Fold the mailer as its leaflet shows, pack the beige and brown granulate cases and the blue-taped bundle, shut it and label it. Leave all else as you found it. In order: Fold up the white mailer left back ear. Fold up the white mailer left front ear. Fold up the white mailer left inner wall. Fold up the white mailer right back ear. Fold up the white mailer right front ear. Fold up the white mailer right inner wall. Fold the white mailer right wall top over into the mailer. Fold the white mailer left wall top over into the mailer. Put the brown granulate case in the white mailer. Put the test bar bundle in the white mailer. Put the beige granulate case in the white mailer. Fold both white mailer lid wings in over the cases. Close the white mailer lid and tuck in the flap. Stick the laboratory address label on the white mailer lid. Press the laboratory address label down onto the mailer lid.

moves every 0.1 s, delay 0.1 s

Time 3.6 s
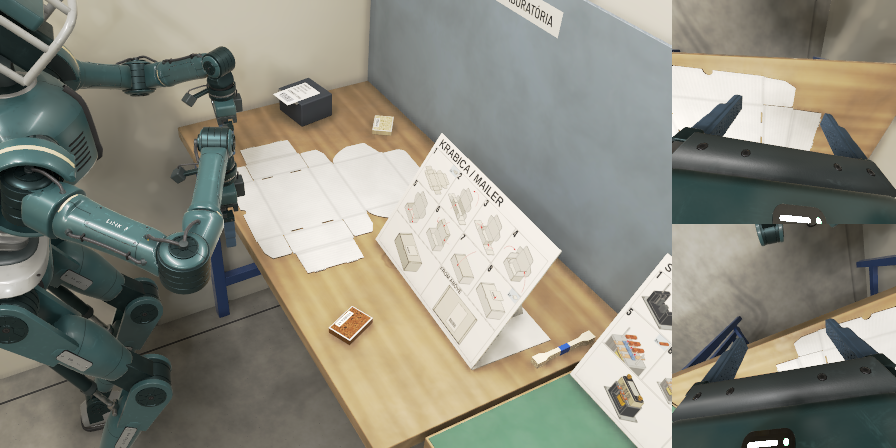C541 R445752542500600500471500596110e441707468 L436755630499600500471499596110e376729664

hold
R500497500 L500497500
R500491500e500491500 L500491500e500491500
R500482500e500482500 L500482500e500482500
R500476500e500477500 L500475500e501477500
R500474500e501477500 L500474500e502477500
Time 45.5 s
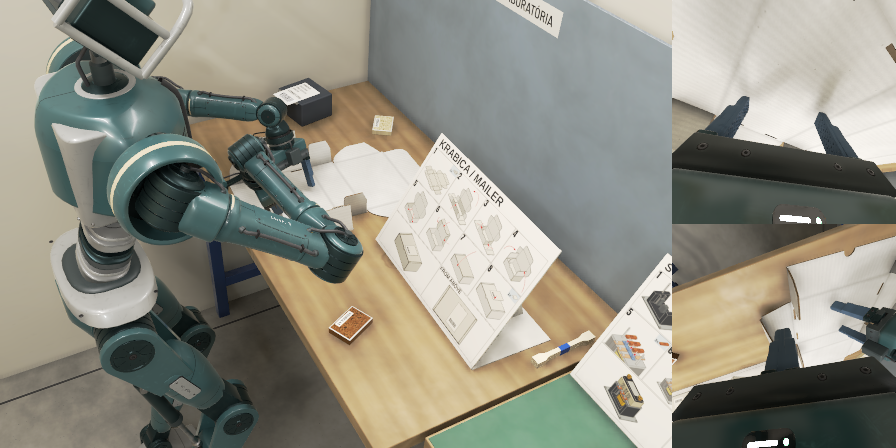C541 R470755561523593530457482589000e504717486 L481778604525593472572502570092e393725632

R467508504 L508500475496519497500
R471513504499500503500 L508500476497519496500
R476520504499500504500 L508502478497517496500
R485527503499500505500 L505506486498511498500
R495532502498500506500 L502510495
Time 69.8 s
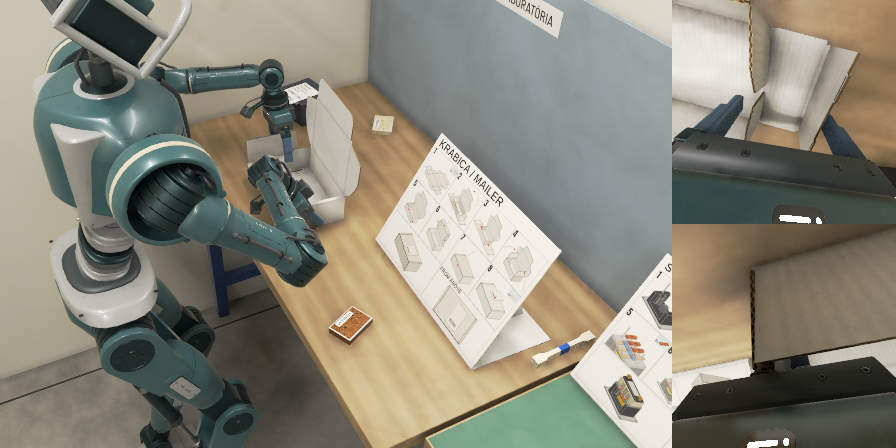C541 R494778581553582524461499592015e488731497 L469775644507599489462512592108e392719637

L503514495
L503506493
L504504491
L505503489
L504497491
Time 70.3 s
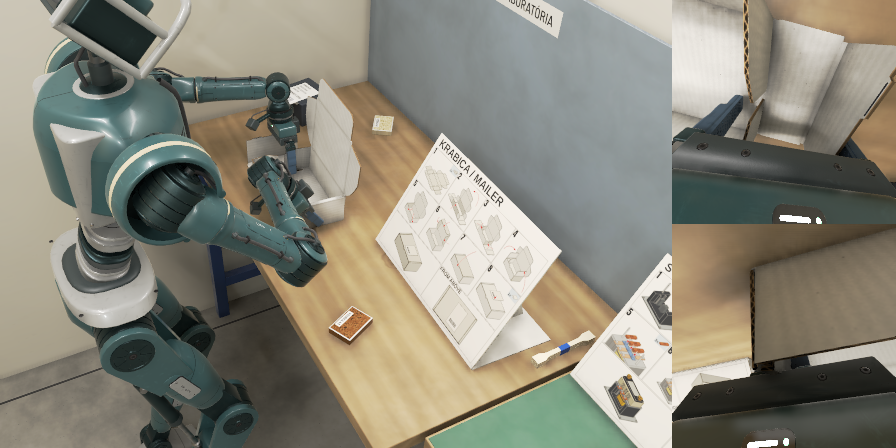C541 R494778581553582524461499592015e488731497 L471781642505599491462510592108e395721635

L503489494
L503481494496500499500
L503477493494500498500
L504478492491500495500
L504479491488501493500
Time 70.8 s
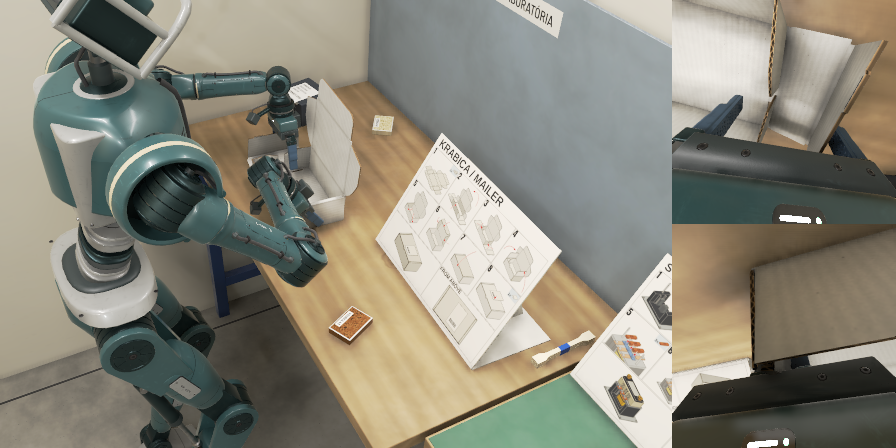C541 R494778581553582524460499592015e488731497 L472774639506599487462514591108e395720636

L504482490485501491500
L504484489484501489500
L505487486483501488500
L506490483482502488500
L507493480481503488500
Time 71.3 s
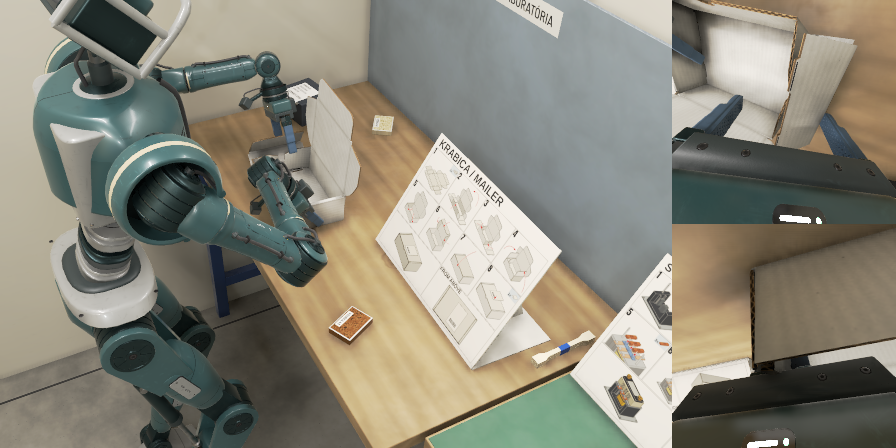C541 R494778581553582524460499592015e488731497 L473764636521591466467540586109e389719637

L507497478480503488500e491510494
L507499476479503487500
L505503476480504488500
L504495490487502491500
L502497496
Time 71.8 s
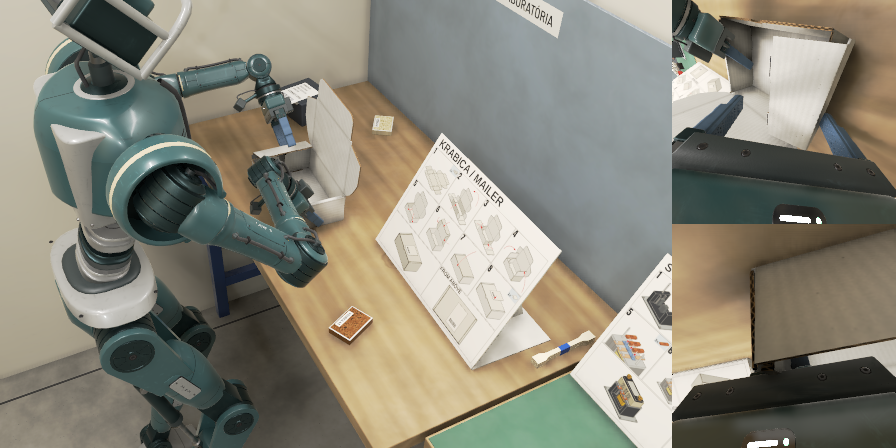C541 R494779581552582524460499592015e488732497 L475760628537572440482568571108e385723635

hold
hold
hold
L500505506500500499460
L499510510500500499460
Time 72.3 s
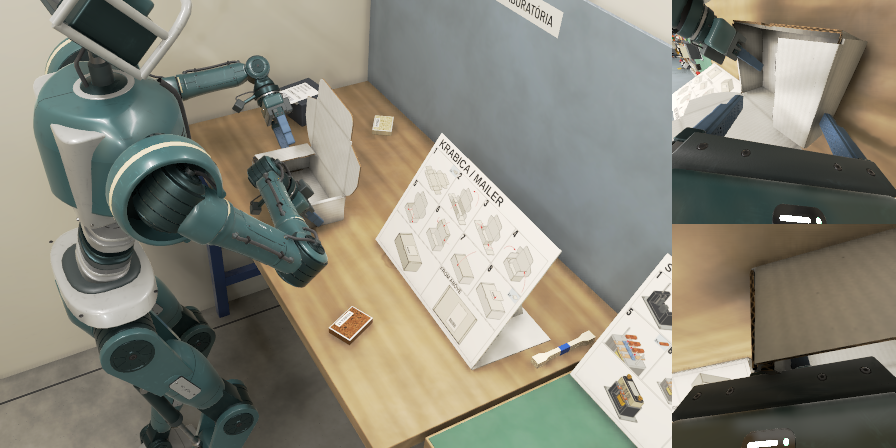C541 R494778581553582524460499592015e488732497 L475759627538567437485572568108e385724634

L498511510500500498460
L499509507501500498460
L499509506503500497460
L499509506505499495462
L499510505510498493500
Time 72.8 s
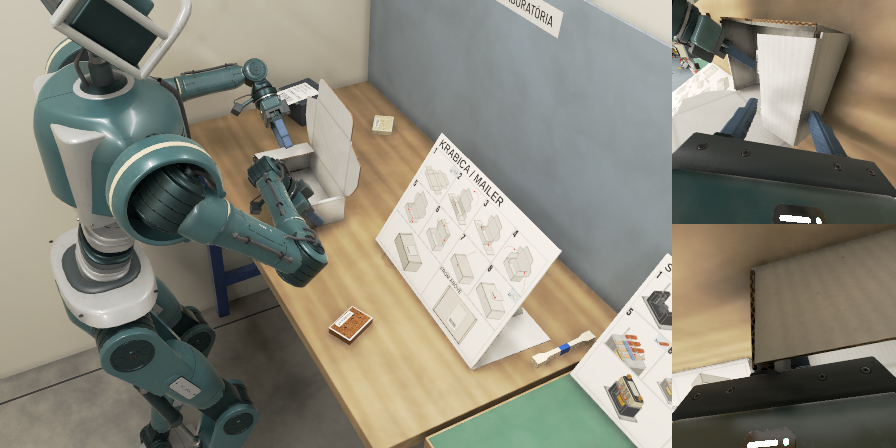C541 R494778581553582524460499592015e488732497 L474763631541567439487571569067e384725634

L500510504515496493500
L501510502521494495500
L502510499525491496500
L502512498527489497500
L502511499525488498500
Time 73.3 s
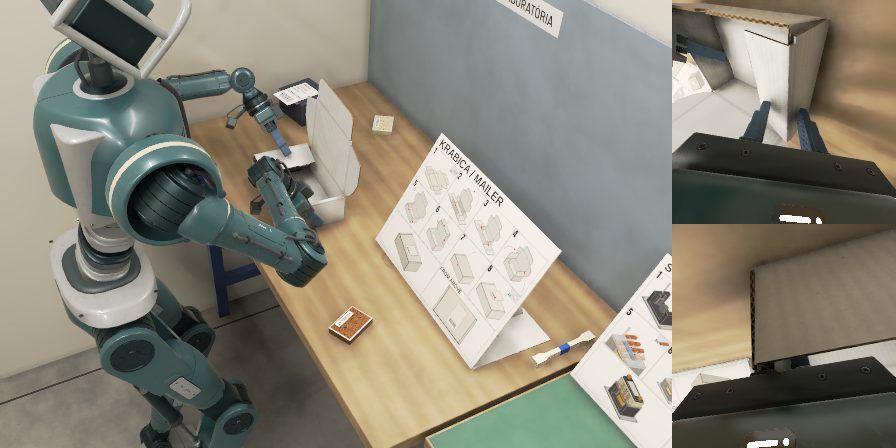C541 R494779581553582524460499592015e488732497 L474767632553578466487547587038e372725633

L502507500516492499500
hold
hold
hold
L500508506508495501490
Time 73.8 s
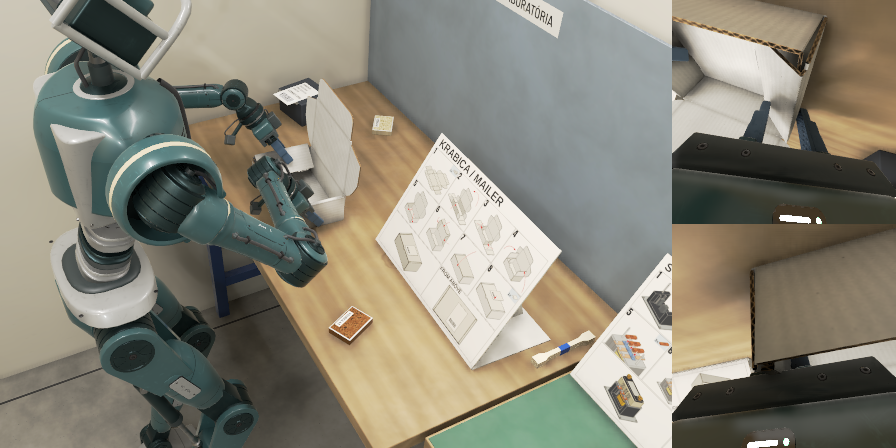C541 R494779581553582524460499592015e488732497 L474769631557582492477525594038e368725632

L499513511516490502490
L500515510518488502490
L502515508515490501485
L501518507510493500500
L501521506505497500500
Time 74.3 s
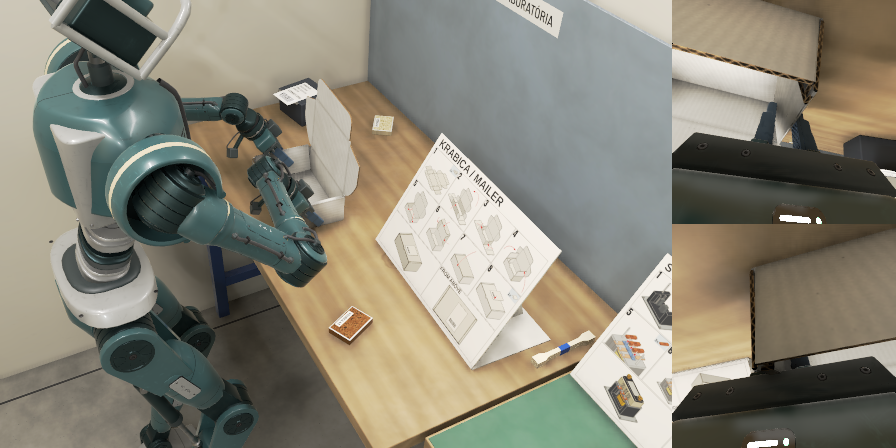C541 R494778581553582524461499592015e488731497 L474773633556581518464504593018e369730627

L501523505
L501521504
L500518504
L500518504
L501518504
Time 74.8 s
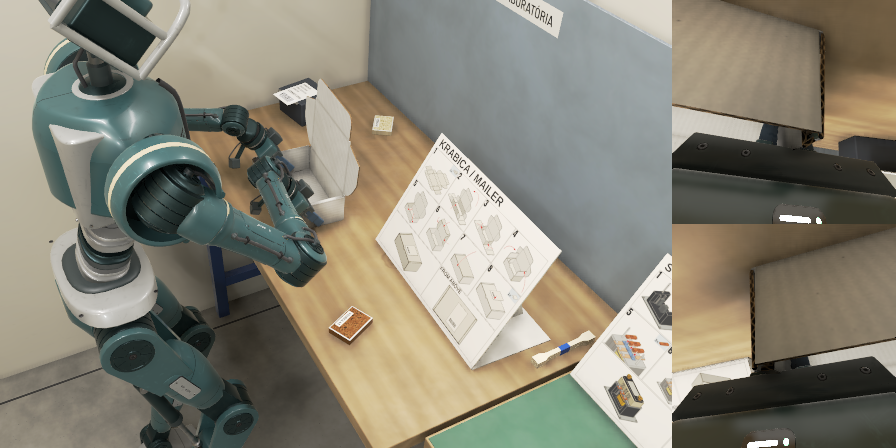C541 R494778581553581524461499592015e488731497 L474778634556579524462500592014e369733625

L501517504
hold
hold
L502515504500500499493
L502515504500500498493
L502515504500501498493
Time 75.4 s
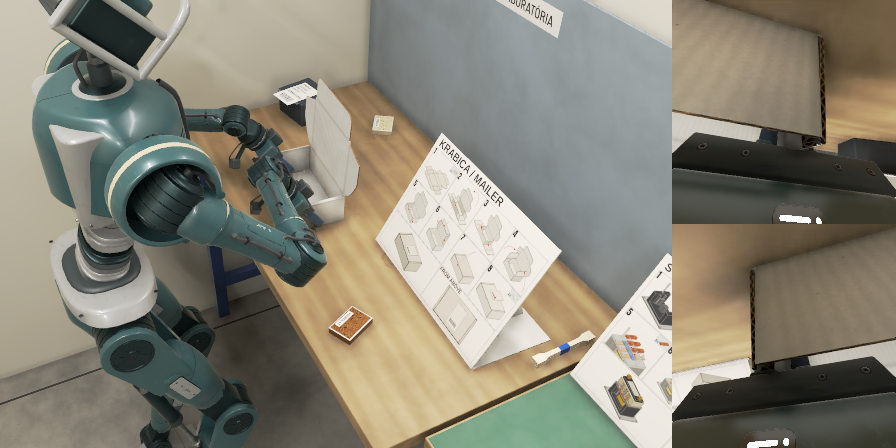C541 R494778581553581524461499592015e488732497 L474779634554581523461500592013e370733625

L502515503501501499494
L502515503501501499495
L503515502500501498495
hold
hold
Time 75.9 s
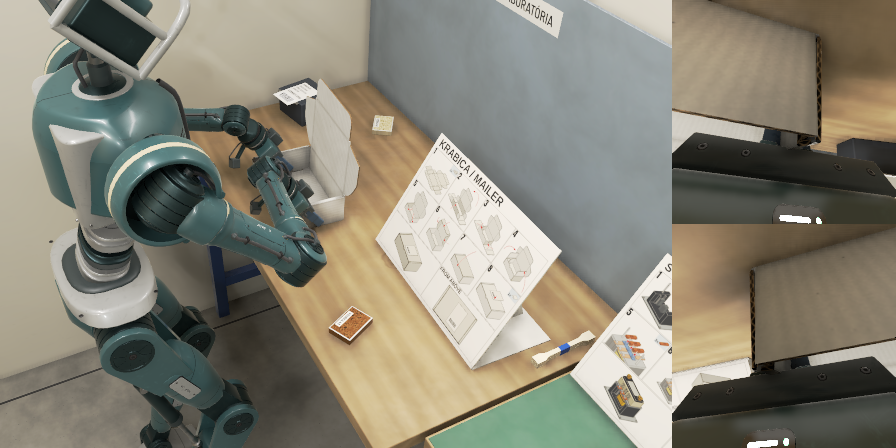C541 R494778581553581524461499592015e488732497 L474779635554581523461500592009e370733625

L503515502500501498510
L503515502500501498506
hold
hold
hold
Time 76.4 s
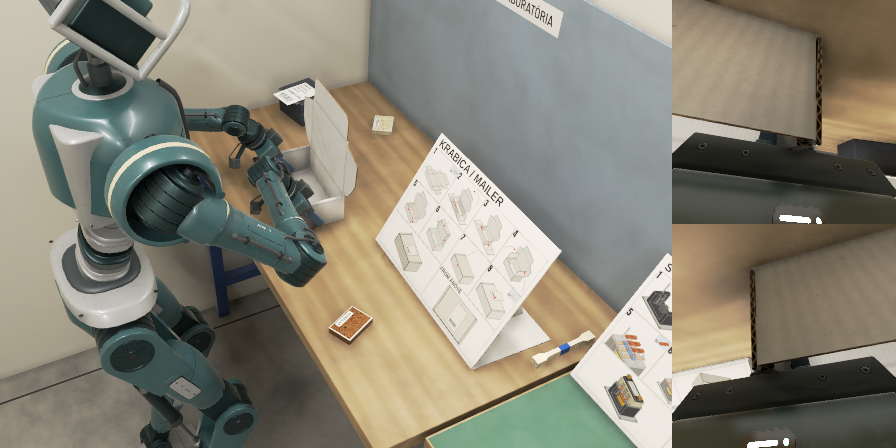C541 R494778581553581524461499592015e488732497 L474779635555581523461500592015e370733625

hold
hold
R504493499500501497540 L502494503
R504473499500501497540 L502474503501501499503
R503455501501500496540e511487505 L503455502
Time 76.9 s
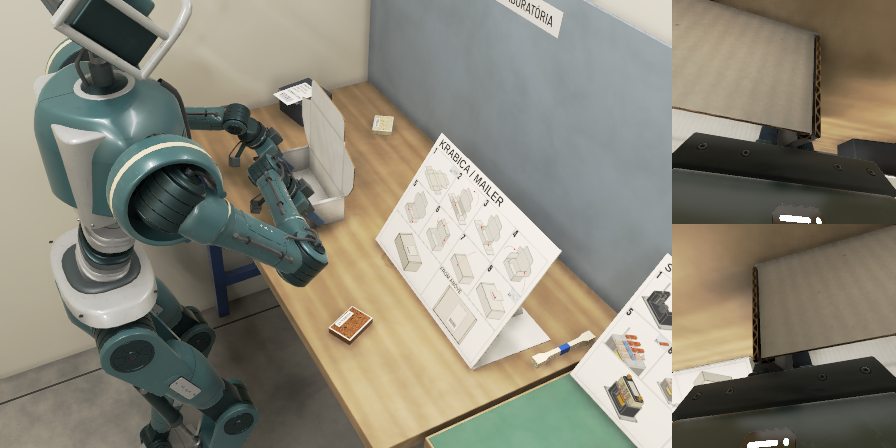C541 R495776581553582522461500592023e488732497 L474777635554581523461500592015e370733625

R500451497502499496540e513485503 L499448500501501499500
R504462483506496494540e516490480 L498448507501504504500
R509477466509492491537e518495453 L497448515502507509500
R511493451509490489500e517496433 L495448521502509511500
R512502444508490489500e512493424 L494453524502508511500
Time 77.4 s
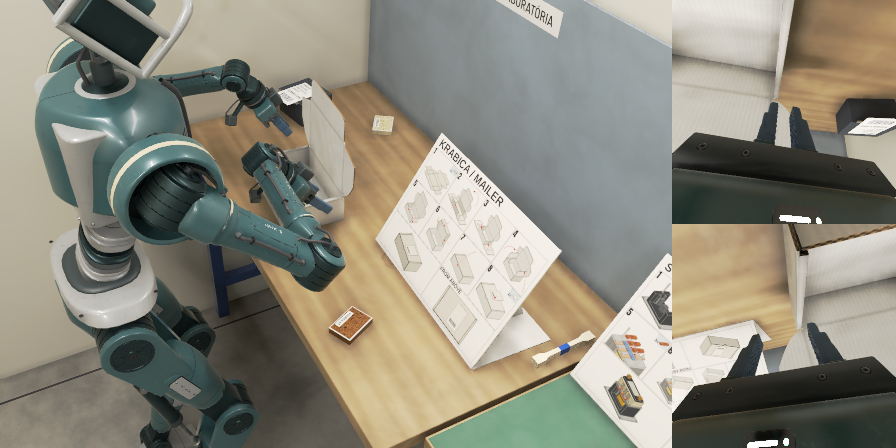C541 R497757571560572535454496589068e496726489 L474749639550584521468495595018e373723634

R512507443505490492500e507486421 L496472517501505507500
R512508442502490495500e502478422 L498490506
R512508442499491498500e499470427
R512508442495491501500e495462432 L500501500500500500500
R513508442491490505500e492454438
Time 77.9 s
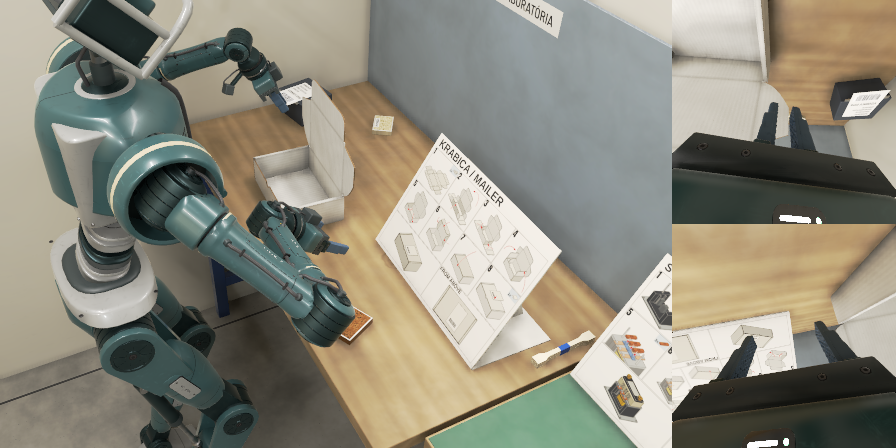C541 R503760541559565549438496579082e500717448 L472739645544588519475492596018e377716640

R514508442487490508500
R514509442484491512500
R513508442483491515500
R513507441481491517500
R512506446481491518500
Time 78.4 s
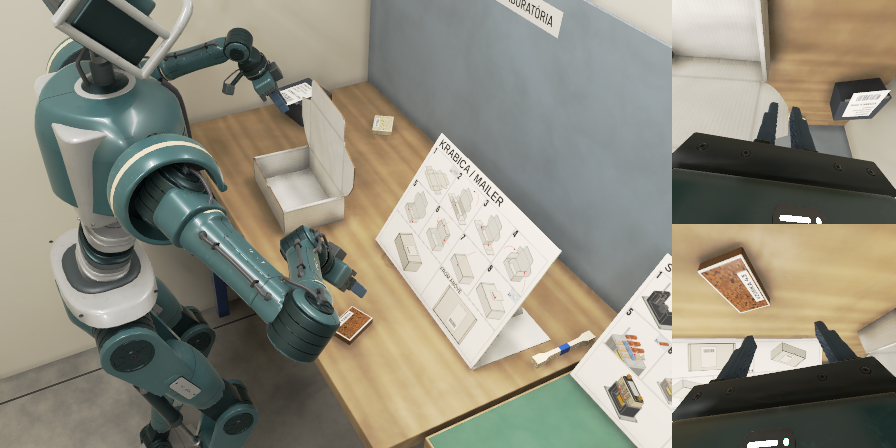C541 R511764510536585538425502566082e493692421 L472739645544588519475492596018e377716640

R506504467488494512500
R501502488496497505500
R499501499
hold
hold
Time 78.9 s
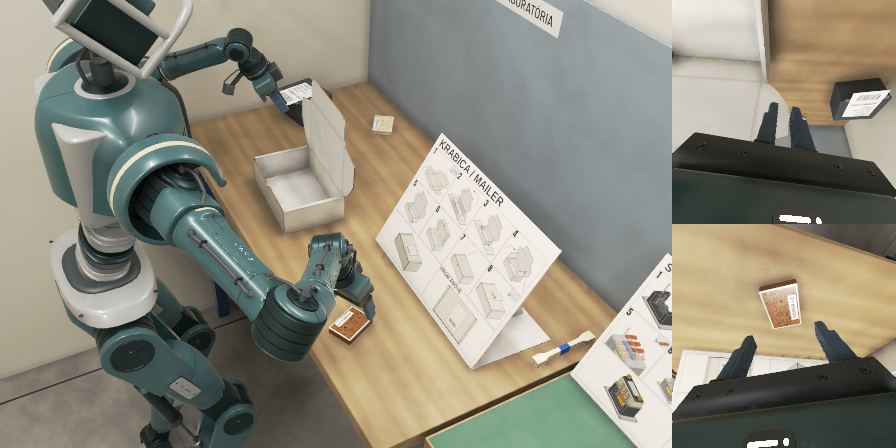C541 R513765499521594528420500560082e489685415 L472739645544588519475492596018e377716640

hold
hold
L499500500
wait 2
L500500500
hold
R500505500
R499514500
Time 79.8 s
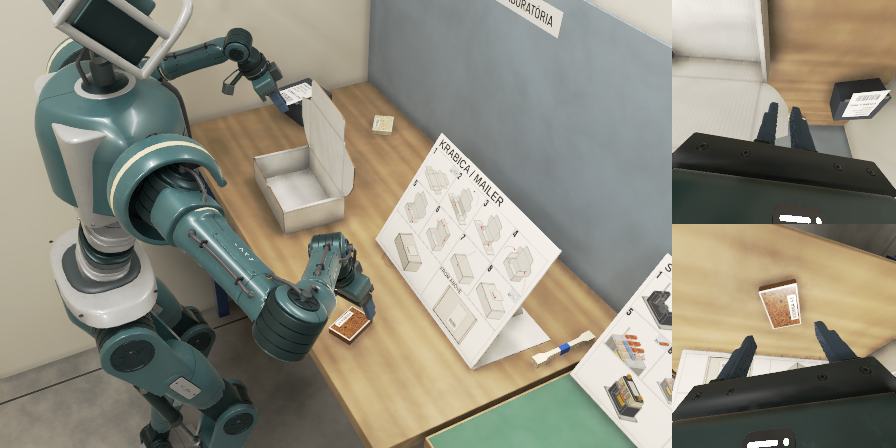C541 R513765499521594528420500560082e489685415 L472739645544588519475492596018e377716640

R498521500
R497523500
R498524500
R499526500
R500522499
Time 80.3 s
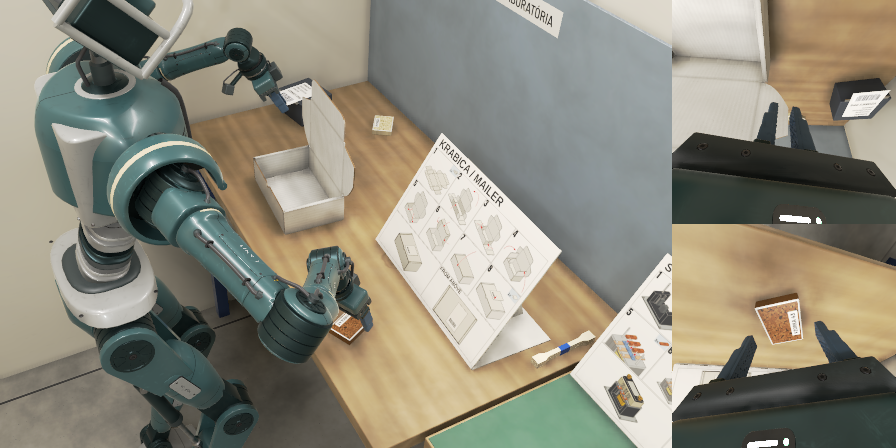C541 R512775499521594528420500560082e491689417 L472739645544588519475492596018e377716640

hold
hold
hold
R500500500
R500500500500500500471
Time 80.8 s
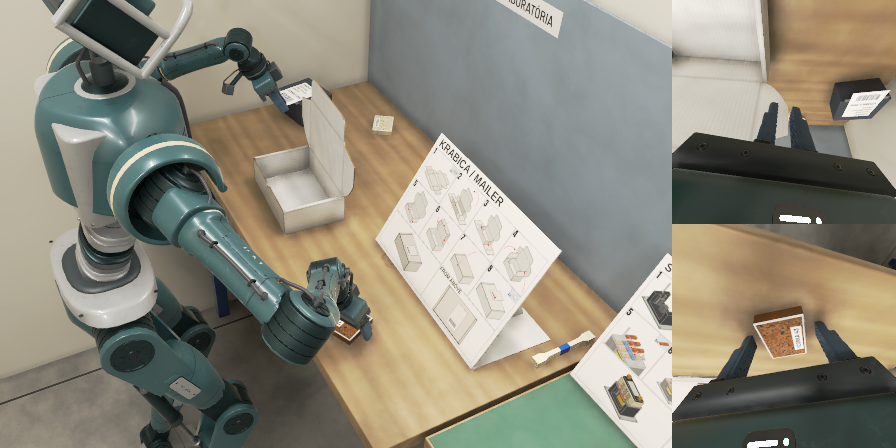C541 R512781499521594528420500560082e492691419 L472739645544588519475492596018e377716640

hold
hold
hold
hold
hold
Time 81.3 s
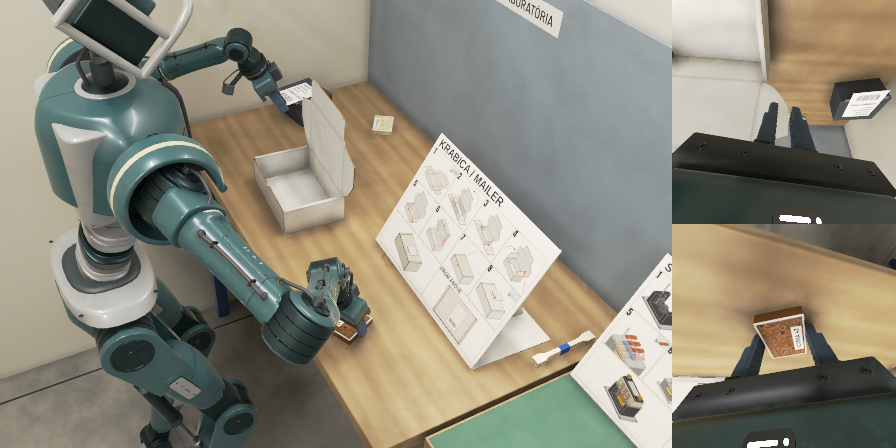C541 R512781499521594528420500560056e492691419 L472739645544588519475492596018e377716640

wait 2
R500482501
R499464504501501500500
R495461521506504495500
R489471540512507491500e509505510
R486478553514508489500
